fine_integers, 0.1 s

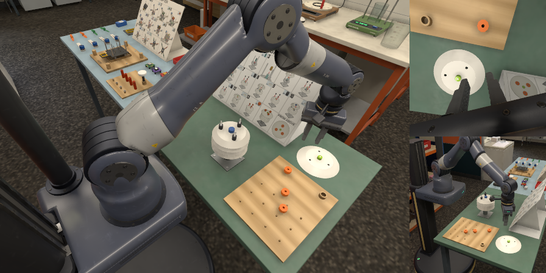R 608 -172 116, -1 0 -100, -46 89 1, 31. Base. Camera 11 -330 644, 45 52 -72, 77 -64 2
60846,-17198,11644,7437,-30393,-34,3050,0,0,0

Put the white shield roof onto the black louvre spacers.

64031,-20059,8641,7985,-30330,-23,3050,-1,-9,0
